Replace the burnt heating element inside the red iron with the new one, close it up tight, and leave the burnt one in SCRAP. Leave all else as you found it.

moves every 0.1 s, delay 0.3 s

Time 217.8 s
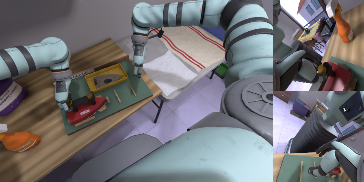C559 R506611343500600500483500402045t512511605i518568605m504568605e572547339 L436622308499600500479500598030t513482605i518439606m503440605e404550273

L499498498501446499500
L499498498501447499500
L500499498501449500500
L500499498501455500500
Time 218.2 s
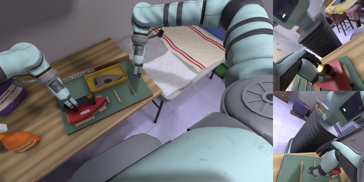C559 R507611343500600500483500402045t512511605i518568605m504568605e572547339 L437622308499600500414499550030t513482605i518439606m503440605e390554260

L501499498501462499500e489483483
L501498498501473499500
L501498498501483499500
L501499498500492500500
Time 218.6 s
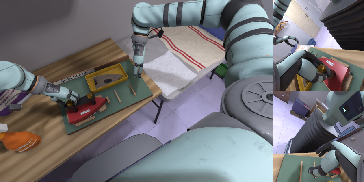C559 R507611343500600500483500402045t512511605i518568605m504568605e572547339 L436622309499600500403499476030t513482605i518439606m503440605e380551247

L501499499500498500500
hold
hold
L500498498t500496500i500504500m500502501
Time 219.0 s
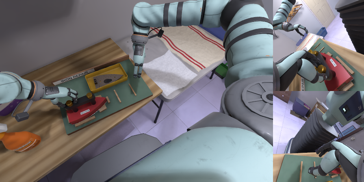C559 R507611343500600500483500402045t512511605i518568605m504568605e572547339 L436621308500600500414500448030t513482605i518439606m503440605e378545244

L500498497t500493500i500506500m500508501
L500499498500502500500i500506500m500505500
L500499498500506500500t500495500i500506500m500506500
L500499499500516501500t500495500i500501500m500505500
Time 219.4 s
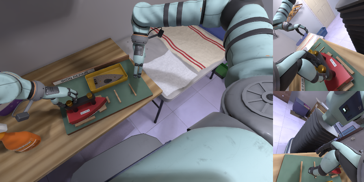C559 R507611343500600500483500402045t512511605i518568605m504568605e572547339 L436621308500600500414500448027t513480605i518441606m503441605e378545244

L500499499500528501500t500497499i500504499m500502499
L500499499500538500500t501491497i500508497m501503498
L500499498500546500500t501486495i500512496m501505497e517515526
L500499498500551500500t501486495
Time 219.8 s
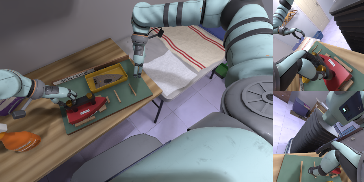C559 R507611343500600500483500402045t512511605i518568605m504568605e572547339 L436621308499600500406499465018t513476605i518444606m503446606e378548245

L501498499500553500500
L501498498500554501500i499509497e531501536
L501498498500554501500
L501498498500554501500
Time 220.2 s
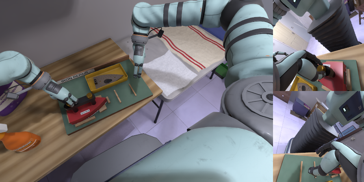C559 R507611343500600500483500402045t512511605i518568605m504568605e572547339 L436622308500600500406500535016t513475604i519447605m504446605e385555254

L500498498500554501500
L500498498500554502500
L500498498501554502500
L500498498501554501500
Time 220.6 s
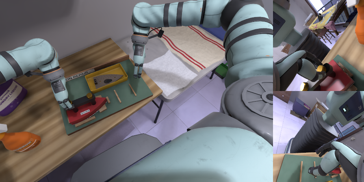C559 R507611343500600500483500402045t512511605i518568605m504568605e572547339 L436622308501600500462500592016t513476604i519447605m504447605e398555267

L500498498500554501500e509497506
L500498498500554501500e504495503
L500498498501554501500e497495499
L500498497501554501500
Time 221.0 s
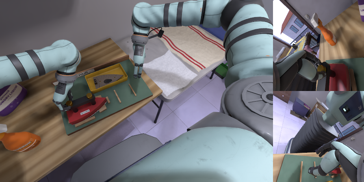C559 R507611343500600500483500402045t512511605i518568605m504568605e572547339 L436622308501600500542500591016t514475604i519447605m504447605e406555273

L500498497501552501500
L500498498501543500500
L499498498501530500500
L499498498501516500500
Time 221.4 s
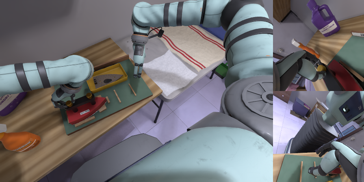C559 R507611342500600500483500402045t512511605i518568605m504568605e572547339 L436621308500600499595500531016t514475604i519447605m504447605e405554273

hold
hold
hold
hold
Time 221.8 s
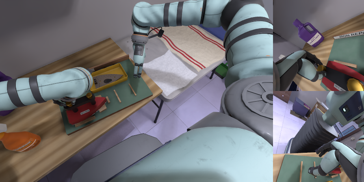C559 R507611343500600500483500402045t512511605i518568605m504568605e572547339 L436621308500600499600500493016t514475604i519447605m504447605e400562268

hold
Lt500493498i499505499m500502499
L500498498500499500500t500499500i500501500m500501500
L500498498500497500500t500501500i500499500m500499500
L500498498501492500500t500501500i500498500m500498500
L500498498500474500500t500502500i500498500m500497500
L500499498500456500500t500502500i500497500m500497500
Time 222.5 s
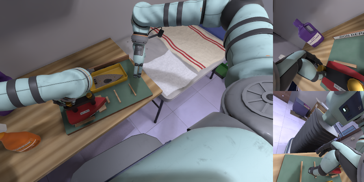C559 R506611343500600500483500402045t512511605i518568605m504568605e572547339 L436621308500600500600500494017t514476604i519446605m504447605e399562268

L500498499500448500500t500505500i500496500m500495500
L499498500500446500500t499505500i499496500e513487509
L499498499501446500500t499503500m500497500
L499498498501446499500t499501500
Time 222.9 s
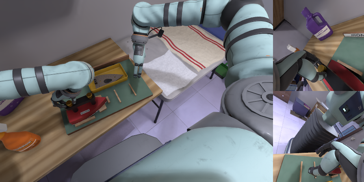C559 R507611343500600500483500402045t512511605i518568605m504568605e572547339 L436622308500600500595500532022t514479604i519443605m504444605e404554273

L499498498500446499500m500499500
L500499498500447499500
L500499499500447500500
L499498499500447500500
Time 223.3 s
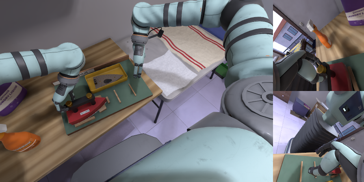C559 R506611343500600500483500402045t512511605i518568605m504568605e571547339 L436622308500600501540500592030t513483604i518439605m503440605e407550275

L499499498501447499500e470510476
L499499498501446499500
L499499497500446499500
L499499498501447500500
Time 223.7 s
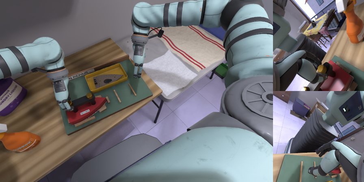C559 R507611343500600500483500402045t512511605i518568605m504568605e572547339 L436621308499600500459500591031t513483604i518439605m503439605e400550270

L500499498501448500500e473493466
L500498498501449499500
L500499498501454499500
L501499498501462500500e491480485
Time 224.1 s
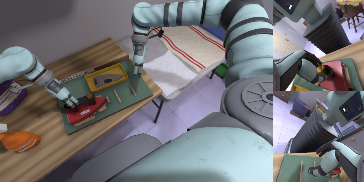C559 R507611343500600500483500402045t512511605i518568605m504568605e572547339 L436622308499600500405499531031t513483604i518439605m503439605e387552257

L501498498501473500500
L501498498501483499500
L501498499501492499500
hold
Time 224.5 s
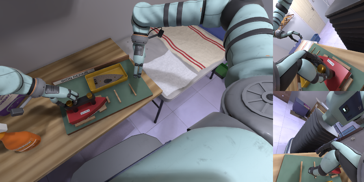C559 R507611343500600500483500402045t512511605i518568605m504568605e572547339 L436622308499600500407499463031t513483604i518439605m503439605e380545247

hold
hold
L501499498t500495500i500506500m500506500
L501500498t500489500m500510500
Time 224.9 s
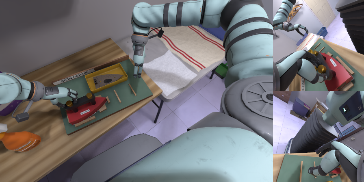C559 R507611343500600500483500402045t512511605i518568605m504568605e572547339 L436621308500600500414501448031t513483604i518439605m503439605e379541246

L500500498500502501500i500506500m500505500
L500499499500506501500t500496500i500506500m500505500
L500499499500516500500t500499499i500503499m500502499
L500499499500528500500t500493497i500506498m500504498e504520508
L500499499499538500500t501486496i499509497m500505498
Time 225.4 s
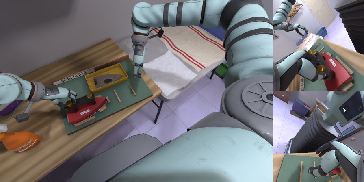C559 R507611343500600500483500402045t512511605i518568605m504568605e572547339 L436622308500600500414500449018t513476605i518444606m503446606e379541246

L500499499499546500500t501486496i499509497
L500499499500550500500t501486496i499510497m500506498e522513530
L501499498500553500500
L501498499500554501500
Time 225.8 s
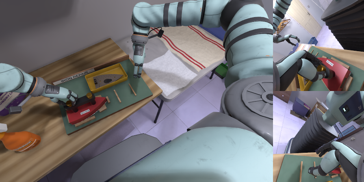C559 R507611343500600500483500402045t512511605i518568605m504568605e572547339 L436622308500600500401500487017t513476604i518446605m503446605e381549249

L501498499500554501500t500486496m501505498e533501533
L501498499501554501500
L501498498501554501500
L501499498500554502500
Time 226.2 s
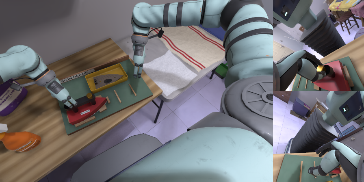C559 R507611343500600500483500402045t512511605i518568605m504568605e572547339 L436622308501600500421501561016t513475604i517447605m503447605e392554262

L501499498500554502500
L501498498500554501500
L500498498500554501500
L500499498501554501500
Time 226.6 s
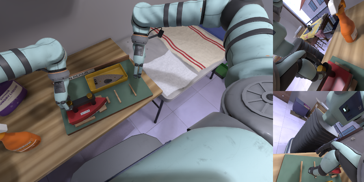C559 R507611343500600500483500402045t512511605i518568605m504568605e572547339 L436622307501600500492500600016t514476604i517447605m504448605e404553272

L501499498501554501500e497501498
L500498498501554501500
L500499498501552501500
L500499498501542500500
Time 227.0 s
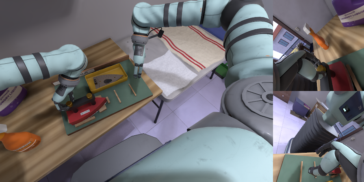C559 R507611342500600500483500402045t512511605i518568605m504568605e572547338 L436622307501600499568500574016t514476604i517447605m504448605e407555274

L500498497501530500500
L500498497501516501500t498486495i500509497
L500498498501505501500
L500498498501501500500
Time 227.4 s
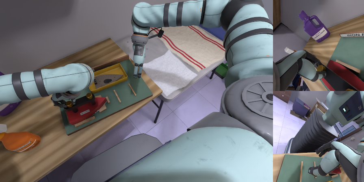C559 R506611343499600500483500402045t512511605i518568605m504568605e572547339 L436622308500600499600500508016t514475604i517447605m504447605e401560269

hold
hold
Lt499489497i499506498m500504499
L500498497501498500500t500496499i500502499m500501499
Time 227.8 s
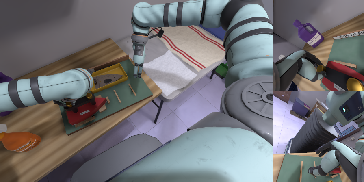C559 R507611343500600500483500402045t512511605i518568605m504568605e572547339 L436622308499600500600501493016t513475604i518447605m504447605e399563267

L500498497501496500500t500501500i500499500m500499500
L499499498501492500500t500501500i500499500m500499500
L499499498500474499500t500502500i500498500m500498500
L500498498500455499500t500502500i500498500m500497500
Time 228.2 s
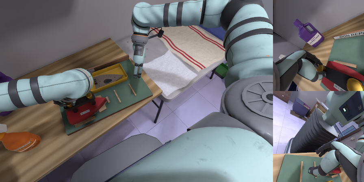C559 R506611343500600500483500402045t512511605i518568605m504568605e572547339 L436622308499600500600501495017t513476604i518446605m504446605e400563267

L500498499501447500500t500505500i500494500m500494500
L500498500501446500500
L499498499500446500500t500503500i499497500
L499498498500447500500
